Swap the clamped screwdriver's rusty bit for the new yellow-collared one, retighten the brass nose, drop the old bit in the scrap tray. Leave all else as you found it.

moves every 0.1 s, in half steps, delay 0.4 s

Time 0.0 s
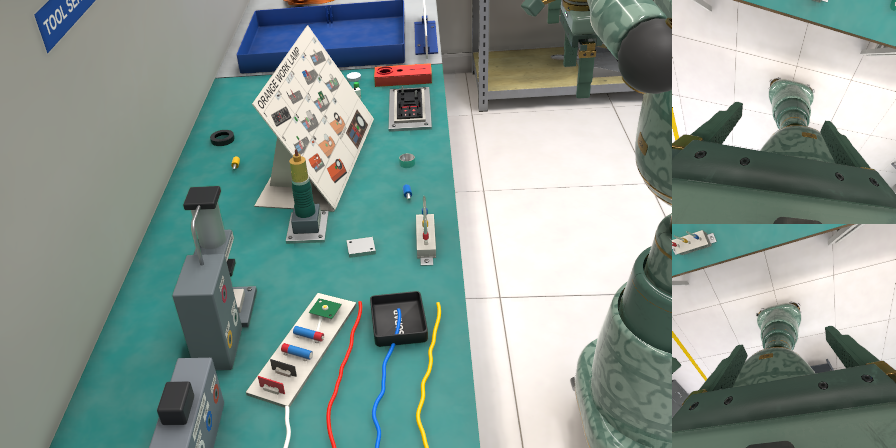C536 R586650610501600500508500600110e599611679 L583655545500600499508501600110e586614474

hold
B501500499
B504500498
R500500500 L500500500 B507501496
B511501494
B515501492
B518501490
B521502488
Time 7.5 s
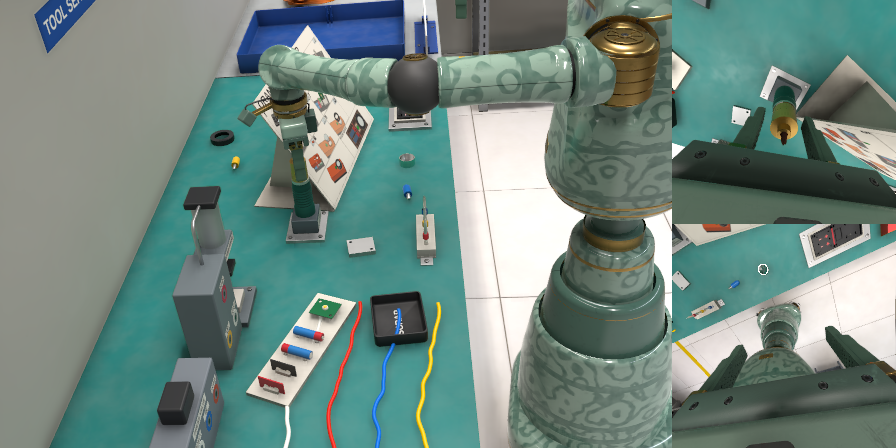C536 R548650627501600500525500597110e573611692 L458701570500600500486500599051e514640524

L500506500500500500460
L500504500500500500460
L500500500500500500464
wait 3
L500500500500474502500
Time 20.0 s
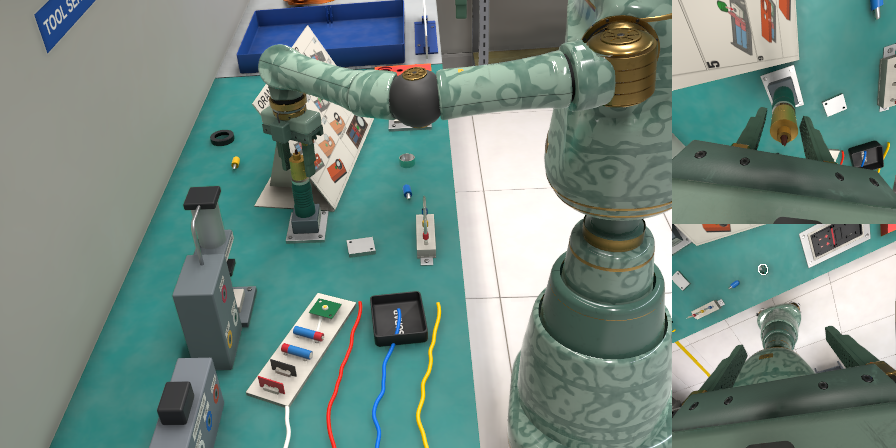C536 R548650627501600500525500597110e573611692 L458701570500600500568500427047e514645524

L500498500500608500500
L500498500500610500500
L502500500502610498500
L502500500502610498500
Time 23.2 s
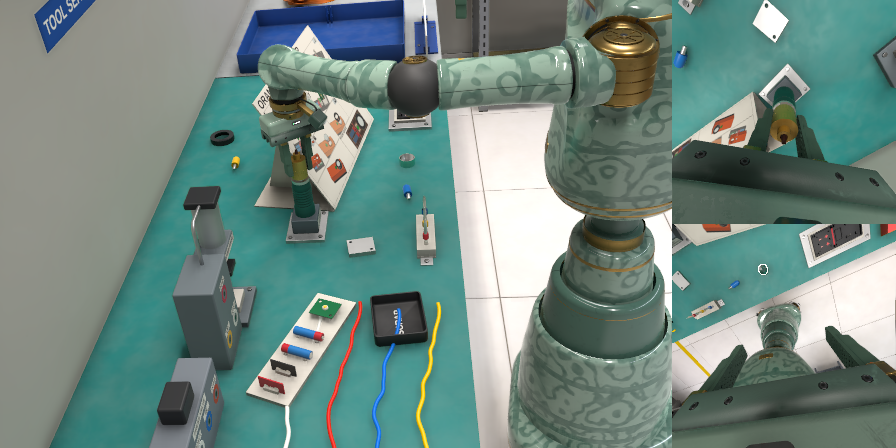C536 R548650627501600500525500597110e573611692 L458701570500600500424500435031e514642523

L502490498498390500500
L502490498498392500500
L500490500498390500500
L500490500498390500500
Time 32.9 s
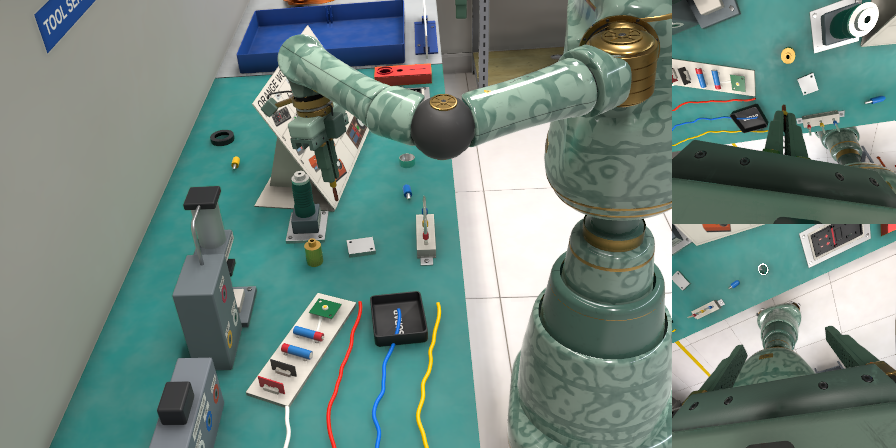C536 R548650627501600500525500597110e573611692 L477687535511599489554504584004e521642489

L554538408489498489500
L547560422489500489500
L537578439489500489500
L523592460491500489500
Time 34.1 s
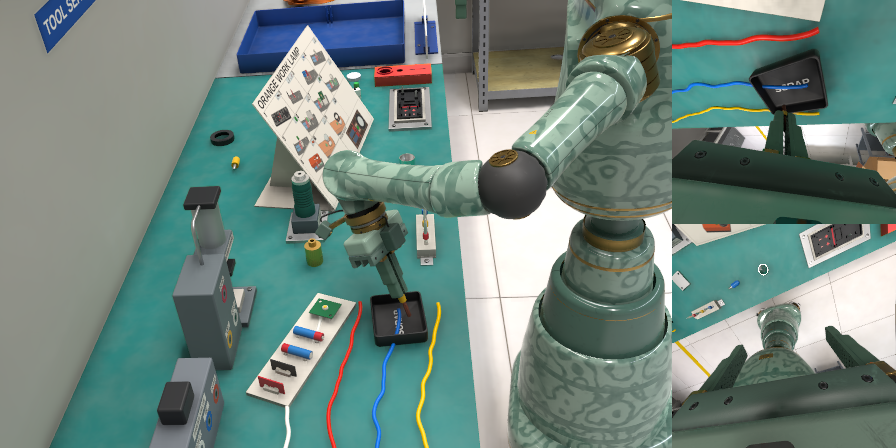C536 R548650627501600500525500597110e573611692 L500721493529591471555509583004e539653465

L502498500500500500526
hold
hold
hold
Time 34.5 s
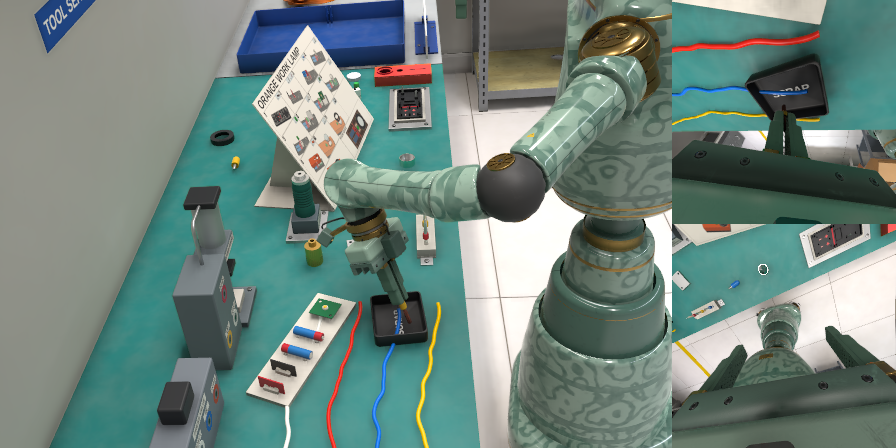C536 R548650627501600500525500597110e573611692 L500723493529591471555509583004e540653466

L500496500
L500492500502502500500
L500478502504506500500
L500458506508510503500
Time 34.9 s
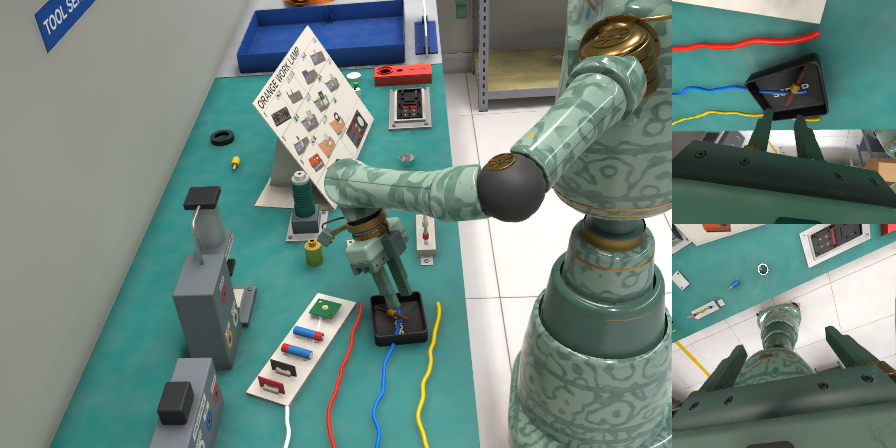C536 R548650627501600500525500597110e573611692 L500723493529591471555509583030e540653465

L504442522512516503500
L512436545516522503500
L518450570518526505500
L525474592518528505500
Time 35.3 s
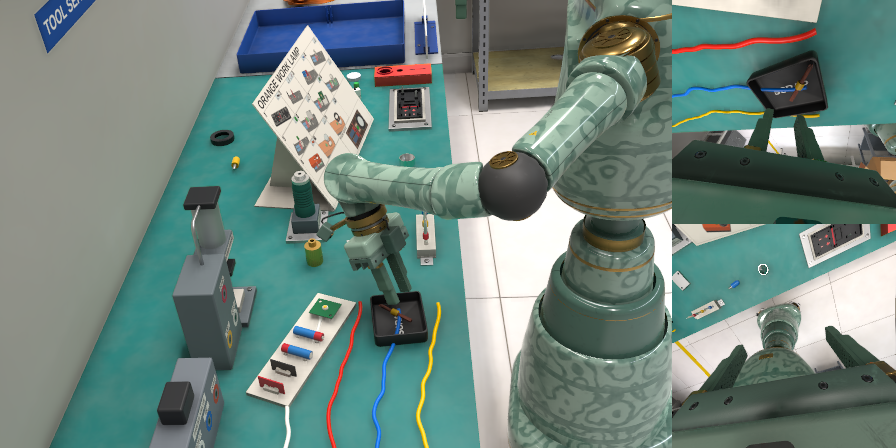C536 R548650627501600500525500597110e573611692 L500719493528592472557507582030e540652465

L529492607520528506500
L533500611518526505500
L533500611517526507500
L531500609517528507500
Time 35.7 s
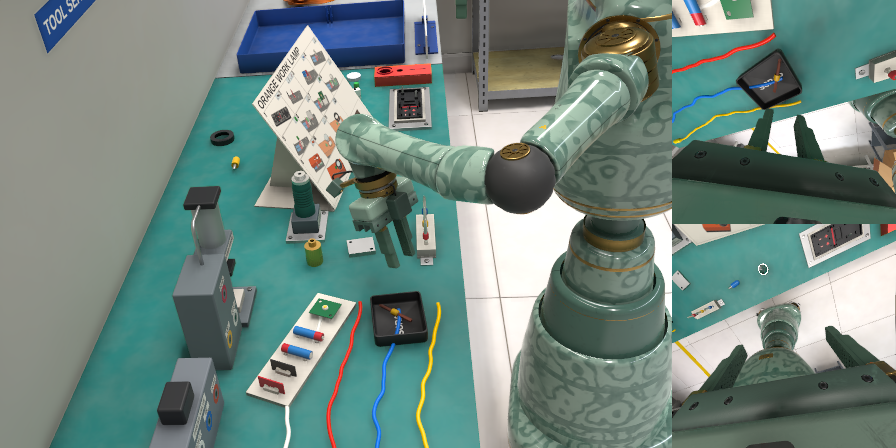C536 R548650627501600500525500597110e573611692 L504708508519596480573500569030e541648463

L531502609515528507500e462518547
L529506607515528509500e462518551
L525514586513524509500
L517528558511522507500
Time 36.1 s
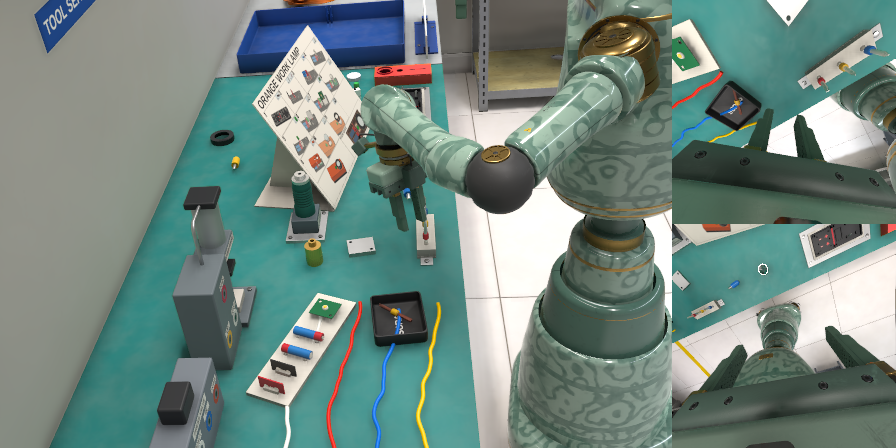C536 R548650627501600500525500597110e573611692 L510707528511599488584497554030e536651468

L509532533509516507500
L503522512506508504500
L502510504
hold
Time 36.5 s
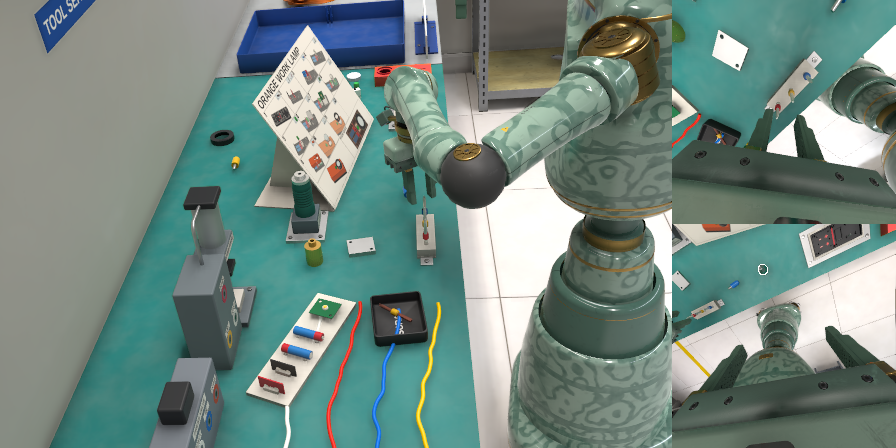C536 R548650627501600500525500597110e573611692 L516711550503600497594499534030e528657480

hold
L500500498
hold
hold
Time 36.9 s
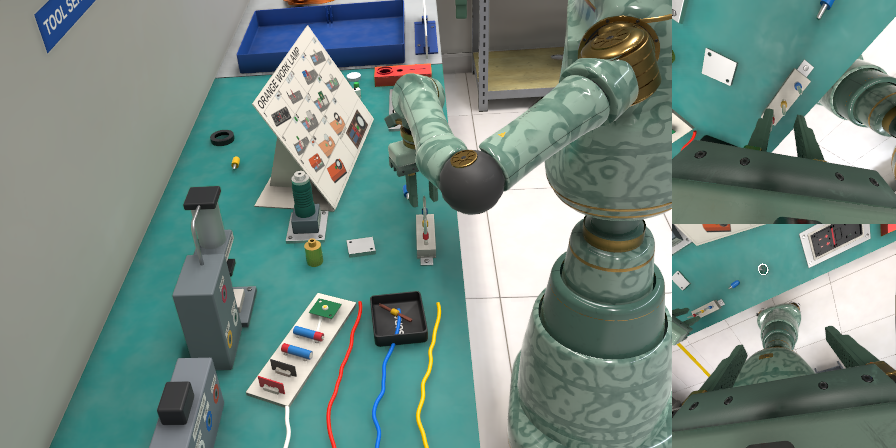C536 R548650627501600500525500597110e573611692 L517714551501600499595500531030e529659480

hold
L502502500
L502508500
L502522498
L502534496
L502540498
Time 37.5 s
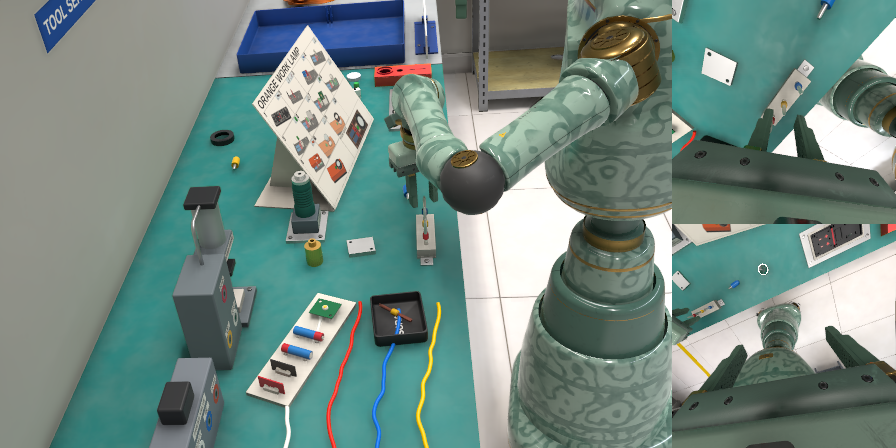C536 R548650627501600500525500597110e573611692 L517714551501600499595500531030e529659480

L500536498
L500526500
L502514500
hold
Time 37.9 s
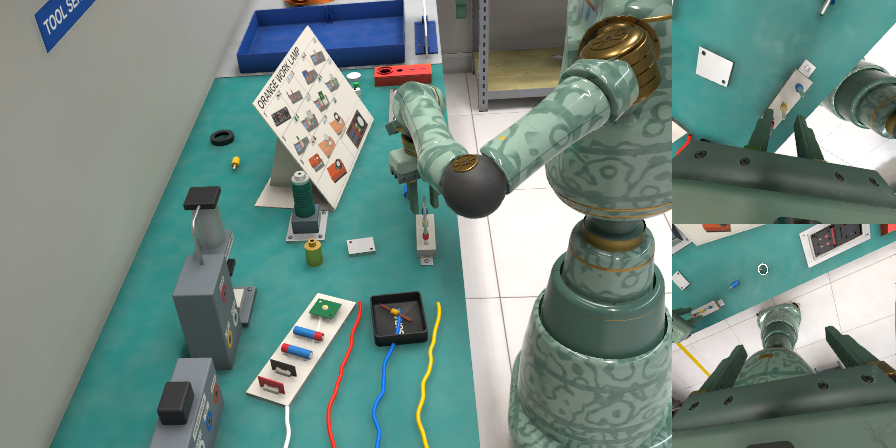C536 R548650627501600500525500597110e573611692 L517719551501600499595499531030e530661480

hold
L500498500500500500470
hold
hold
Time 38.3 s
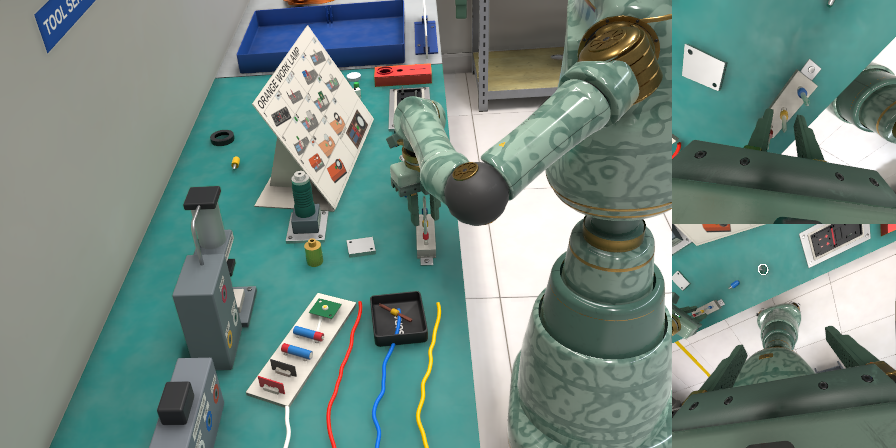C536 R548650627501600500525500597110e573611692 L517725551501600499595499531030e530665480

hold
hold
hold
L500492500
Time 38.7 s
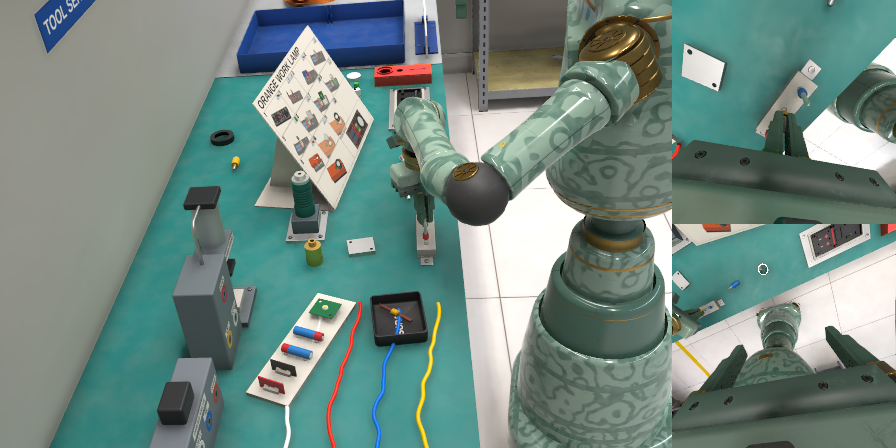C536 R548650627501600500525500597110e573611692 L517725551501600499595499531004e530664480

L500484500
L500468500
L500450500
L494428502
L483412507
L461408513
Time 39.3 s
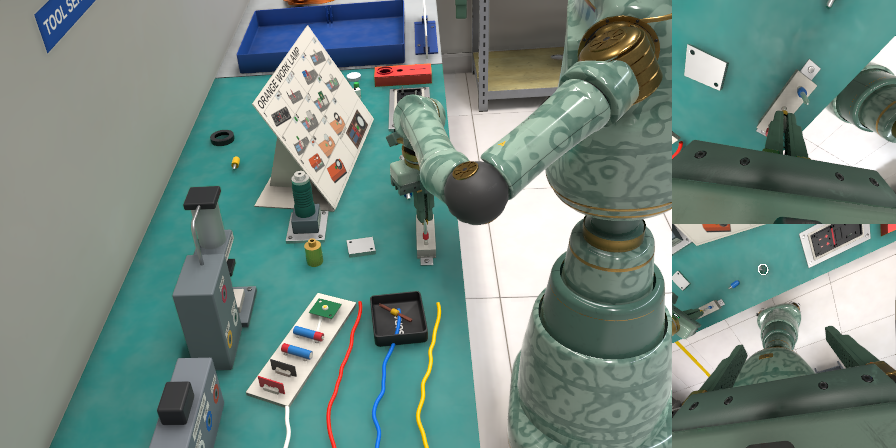C536 R548650627501600500525500597110e573611692 L517722551501600499595499531004e530663480

L438414519
L420436526
L407454531
L399466532
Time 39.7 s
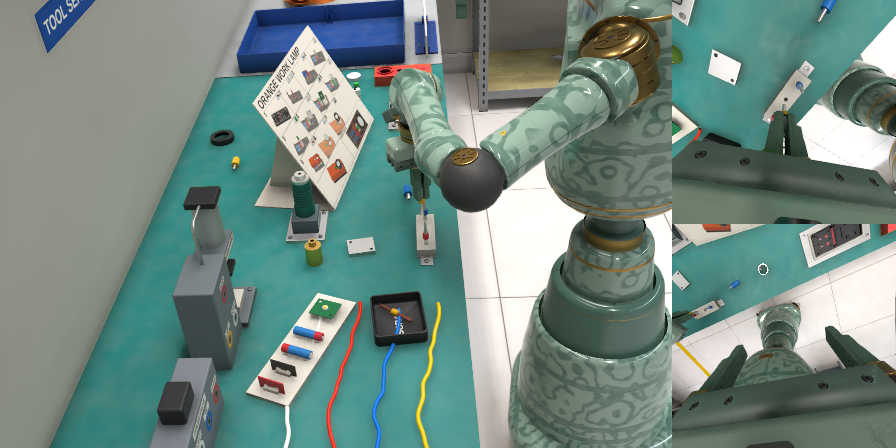C536 R548650627501600500525500597110e573611692 L515708551501600499595500531004e528657480

L397472532502500504500
L395474532
L397474532
L397476532
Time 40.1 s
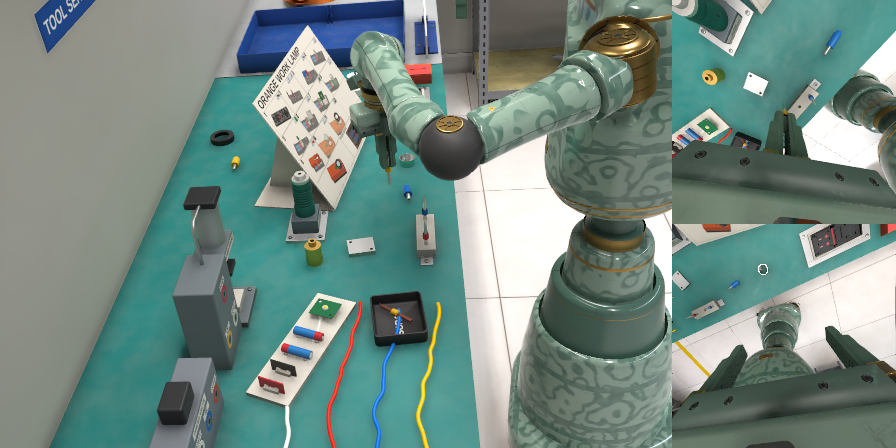C536 R548650627501600500525500597110e573611692 L496692558502600499595498531004e520646492

L403482528
L424496522
L445512516
L469520508
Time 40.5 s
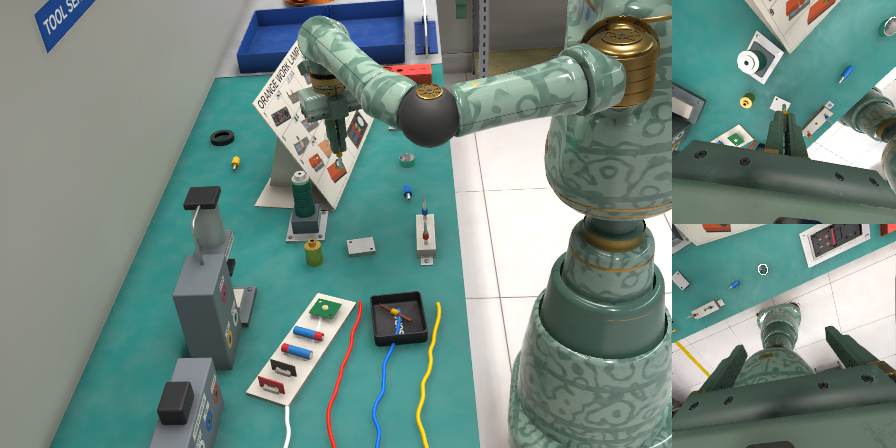C536 R548650627501600500525500597110e573611692 L473686565502600500595498531004e515640509

L488520501
L498512498
hold
hold
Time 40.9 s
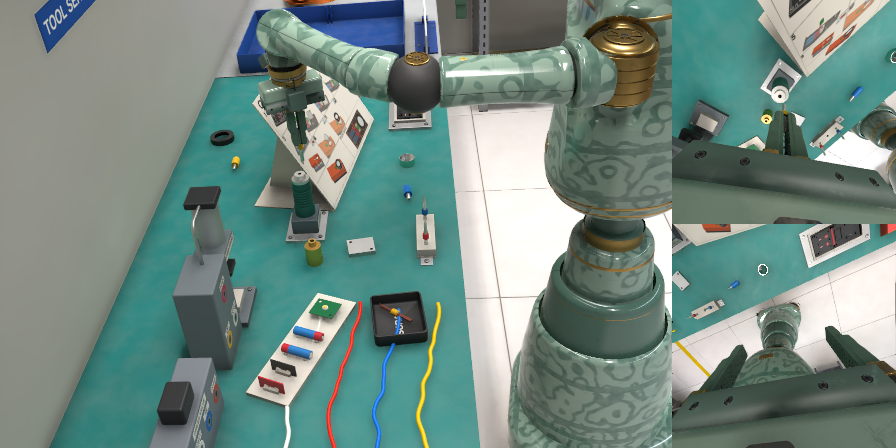C536 R548650627501600500525500597110e573611692 L459686570501600501595499531004e514639524

hold
hold
L502502500
L502506500
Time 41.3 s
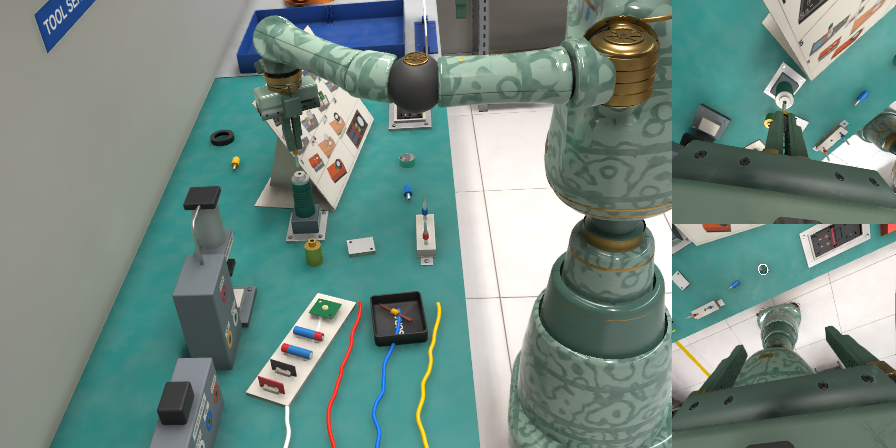C536 R548650627501600500525500597110e573611692 L458688570500600500595500531004e514640524

L502508500
L502510500
L502512498
L502514498
L500516500
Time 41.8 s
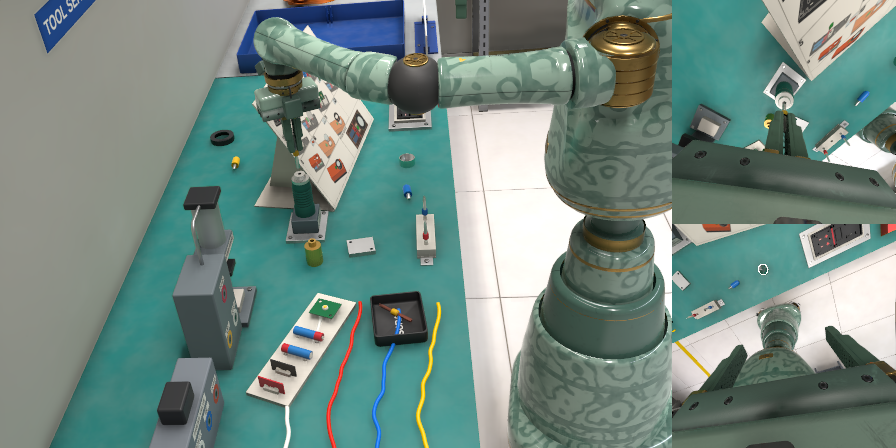C536 R548650627501600500525500597110e573611692 L458689570500600500595500531004e514640524

L500516500
L500516500
L500516500
L502512500
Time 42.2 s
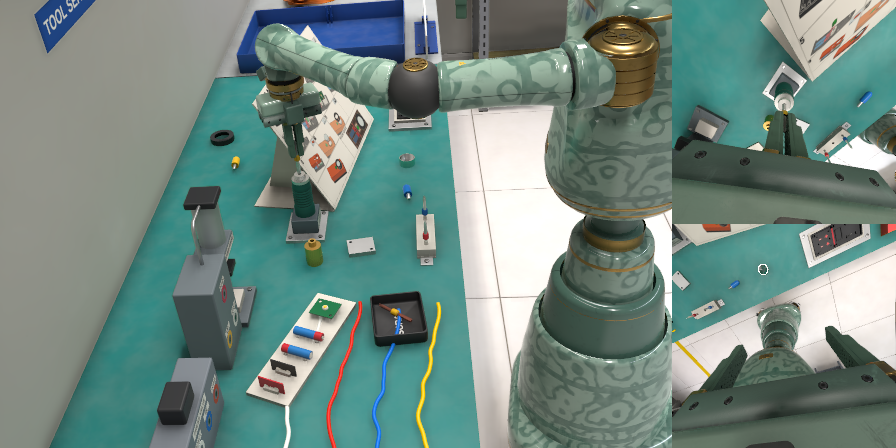C536 R548650627501600500525500597110e573611692 L458692570500600500595499531004e514642523

L502506500
L500502500
hold
hold
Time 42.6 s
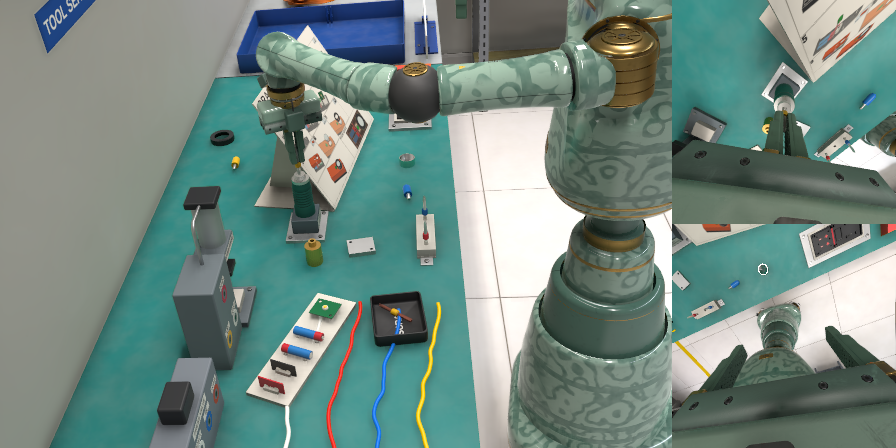C536 R548650627501600500525500597110e573611692 L458695570500600500595500531004e514644523

hold
L500502500500500500540
L500502500500500500540
L500500500500500500529
hold
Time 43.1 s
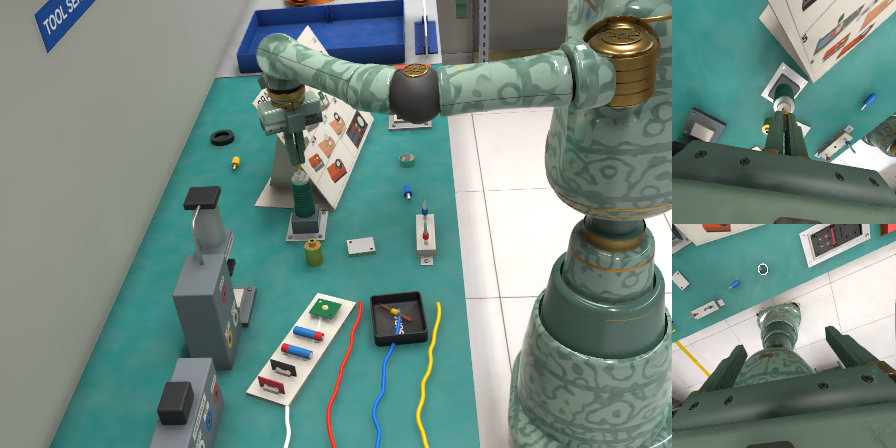C536 R548650627501600500525500597110e573611692 L458696570500600500595500531004e514644524

L502494500
L502488500
L500472498500496500500
L500452498500490500500
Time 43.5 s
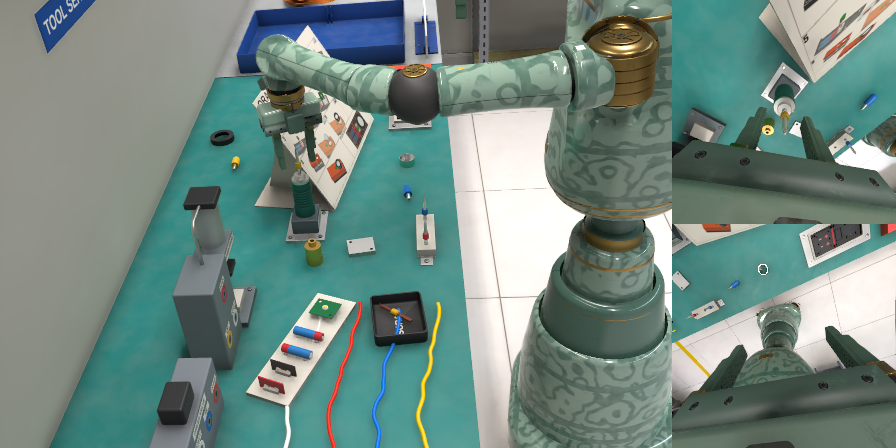C536 R548650627501600500525500597110e573611692 L458696570501600500595499531049e514644524

L503448486500486502500
L507464466500482500500
L509496445500476500500
L510528425500470500500
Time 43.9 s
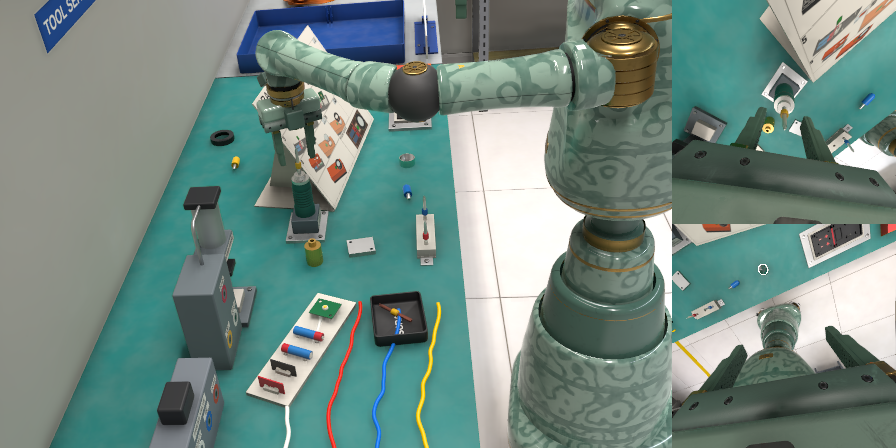C536 R548650627501600500525500597110e573611692 L458692570501600500594499533049e514641524

L513554419500466500500
L512568423500464500500
L511580435500462500500
L510588453500462498500
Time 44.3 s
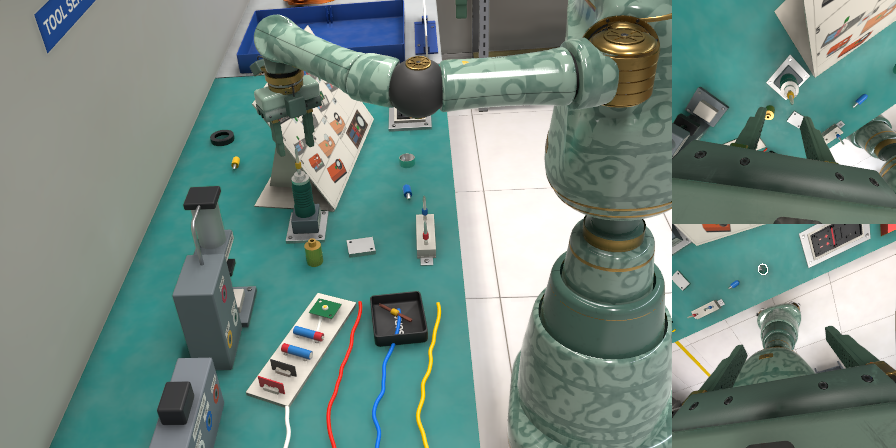C536 R548650627501600500525500597110e573611692 L459687561500600500588500548049e514641511

L507590468498464500500
L503582482498470500500
L503562492500480500500
L502536498500488500500
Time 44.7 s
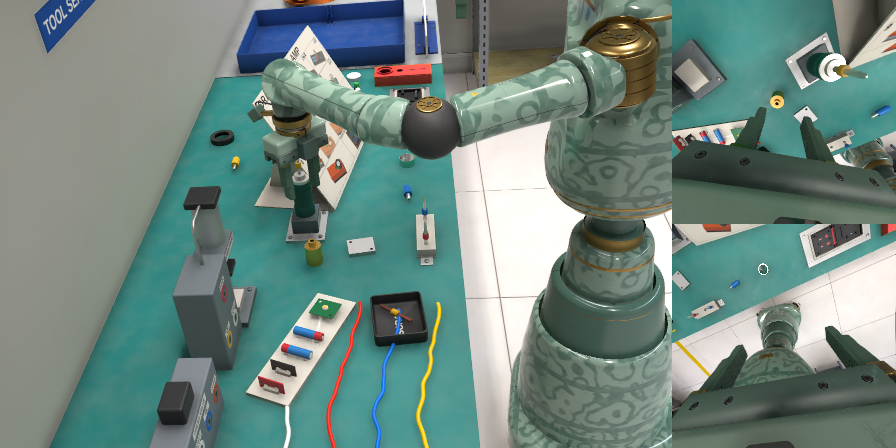C536 R548650627501600500525500597110e573611692 L461703545500600500571500570049e518652499

L502514500
hold
L500500500
hold
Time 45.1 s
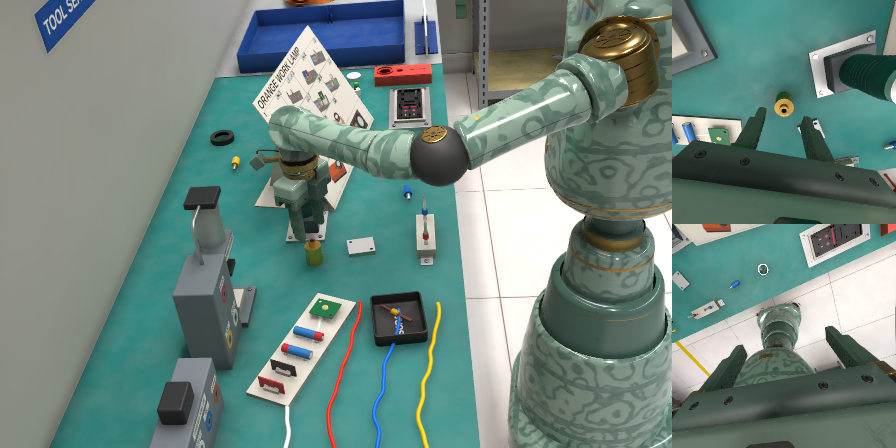C536 R548650627501600500525500597110e573611692 L462719542501600500556500583049e520660499

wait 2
L502502500
L502510500
L502526500
L502542500
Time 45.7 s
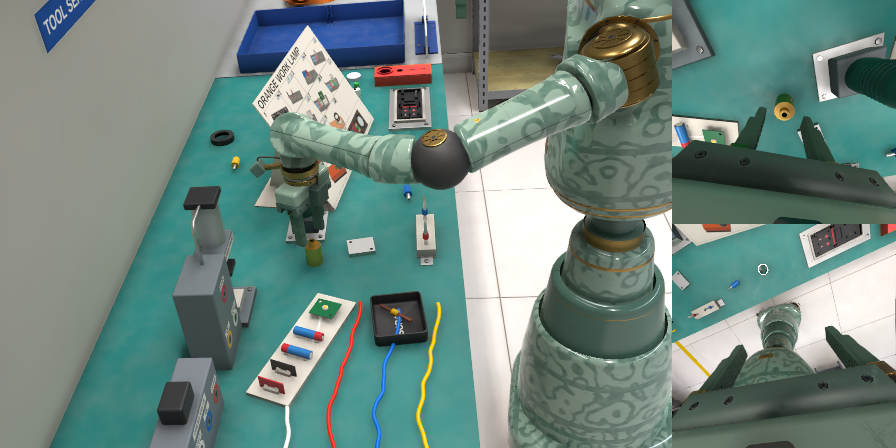C536 R548650627501600500525500597110e573611692 L461720542501600500555500584049e520660499

L502548500
L502546500
L500532500
L500516500
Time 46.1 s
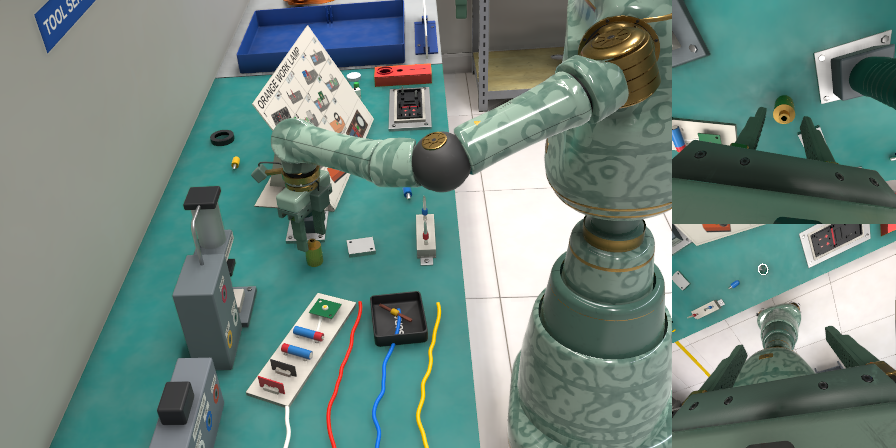C536 R548650627501600500525500597110e573611692 L462726542501600500555500584049e520663500

hold
hold
L500498498500500502460
L500500498500500502460
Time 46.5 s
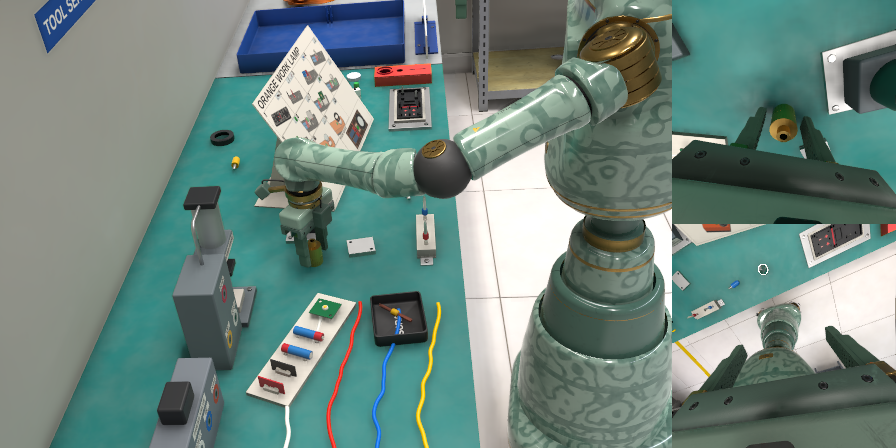C536 R548650627501600500525500597110e573611692 L461733542501600500555500584049e521666502

L502500500500500500466
hold
hold
hold
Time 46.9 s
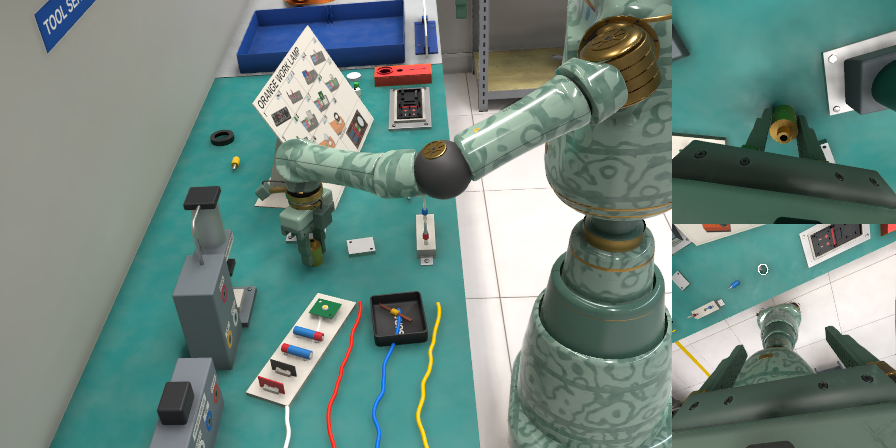C536 R548650627501600500525500597110e573611692 L461733542500600500555500584031e521667502

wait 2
L500494500
L500484500500498500500
L500458500500496500500
L500432500500494500500
L500410500500490500500
L500394500500488500500
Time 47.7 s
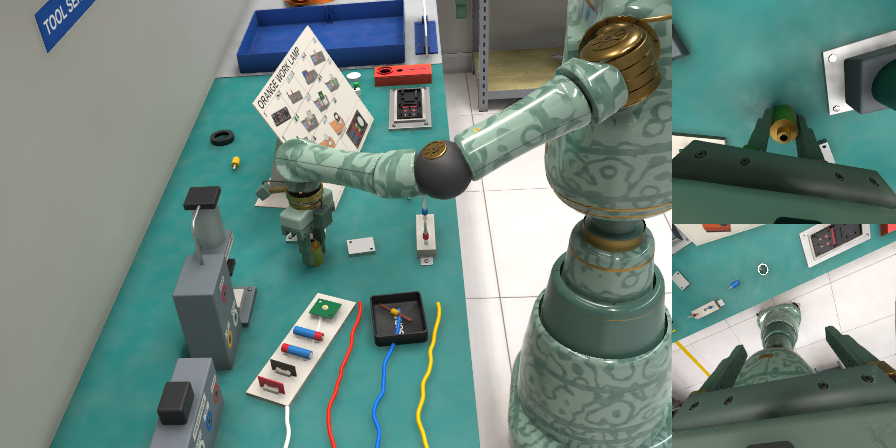C536 R548650627501600500525500597110e573611692 L461733542500600500555500584031e521666501

L500388502500488500500
L500386504500488498500
L499388514500488498500
L496394528500488500500
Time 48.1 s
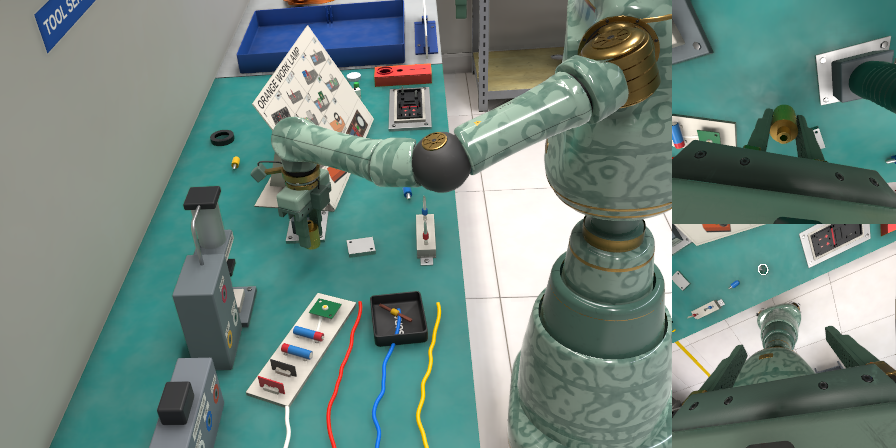C536 R548650627501600500525500597110e573611692 L461720542500600500551500586031e520660499

L492408551500486500500
L490424573500484500500
L489454589500484500500
L488482593500488500500
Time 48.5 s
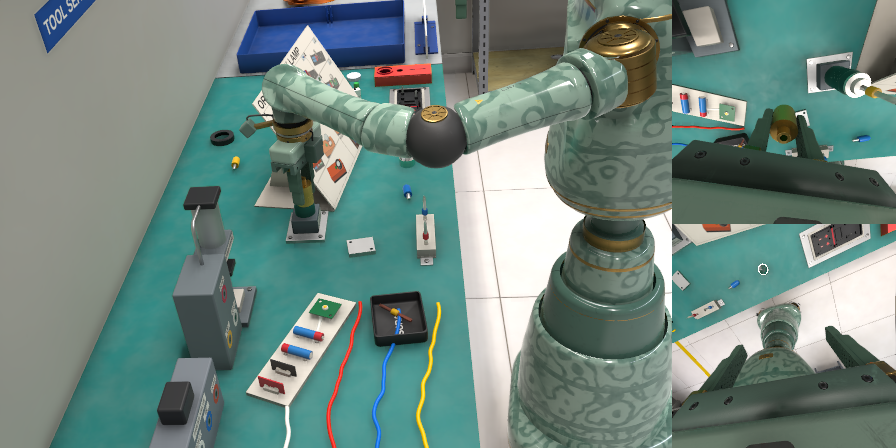C536 R548650627501600500525500597110e573611692 L461696543500600500543500591031e518647498

L490514575500490502500
L494542550500492502500
L498562524502494502500
L500566506502496502500
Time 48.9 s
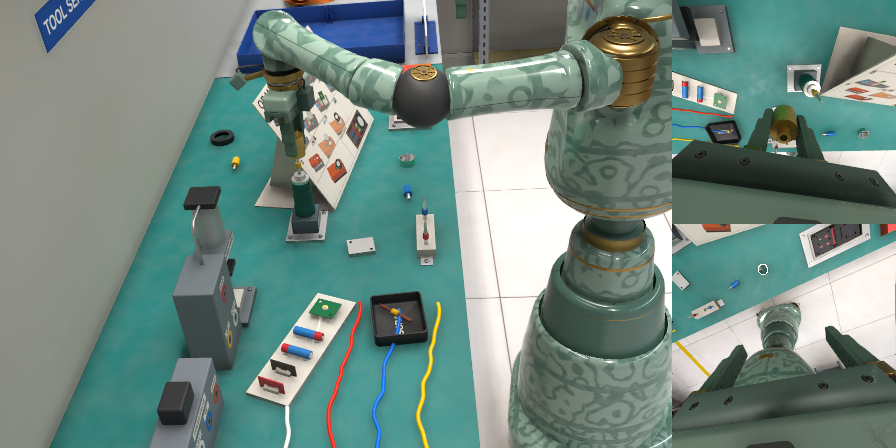C536 R548650627501600500525500597110e573611692 L459679561501600500531500595031e514637518

L500558498
L502544498500500500500
L502528500
L502516500
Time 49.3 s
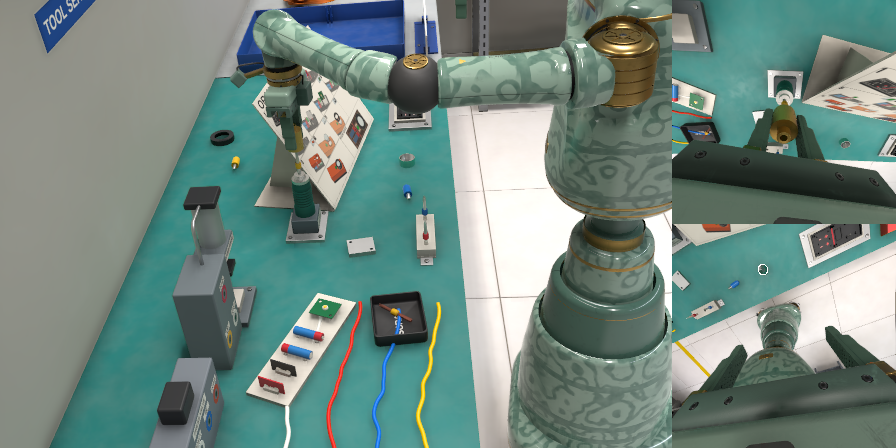C536 R548650627501600500525500597110e573611692 L458689570500600500525500597031e514644524

hold
L500500500
hold
L502498500
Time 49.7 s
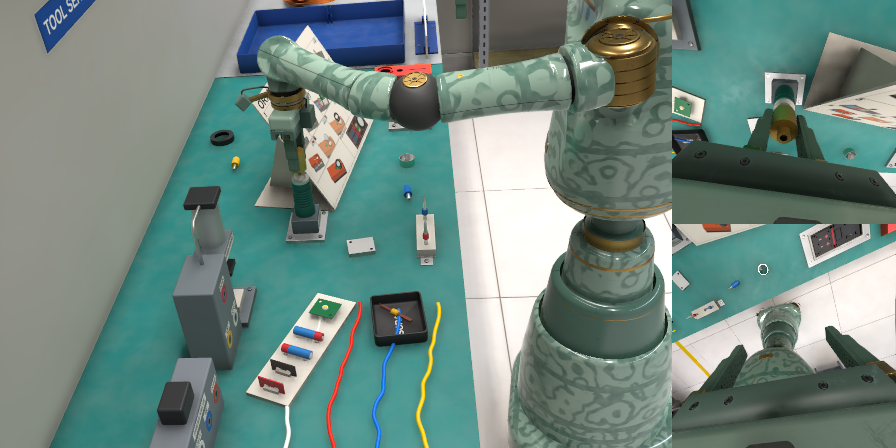C536 R548650627501600500525500597110e573611692 L458698570500600500525500597031e514648524

hold
hold
L502500498
L502502500
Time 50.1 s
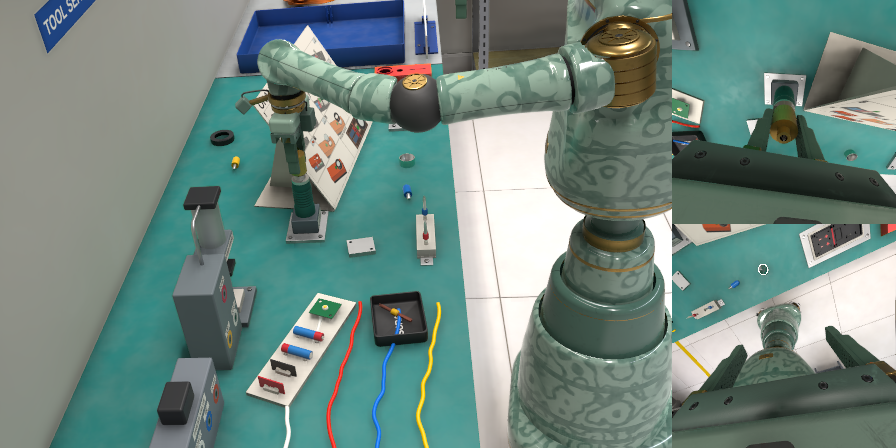C536 R548650627501600500525500597110e573611692 L458699570500600500525500597031e514648524

L500504500
L500504500
L502502498
L504500498
L502502500
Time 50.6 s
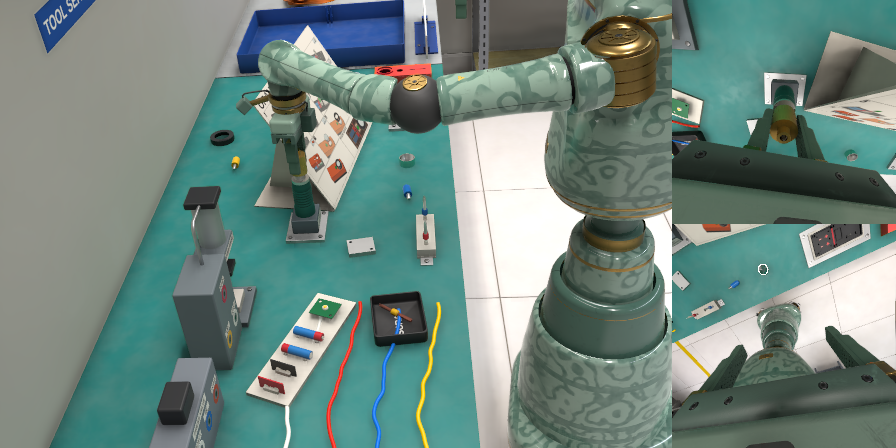C536 R548650627501600500525500597110e573611692 L458699570500600500525500597031e514649524

hold
L500500500
hold
hold
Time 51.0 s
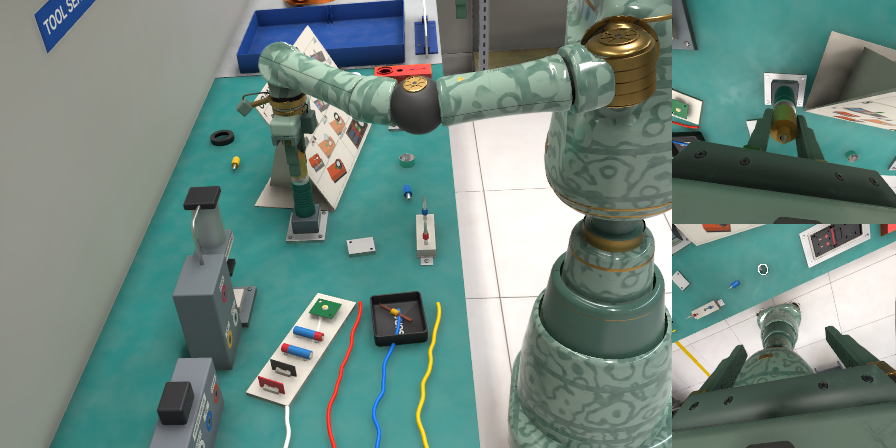C536 R548650627501600500525500597110e573611692 L458700570500600500525500597031e514649524

L502500500
hold
hold
hold
L502502498
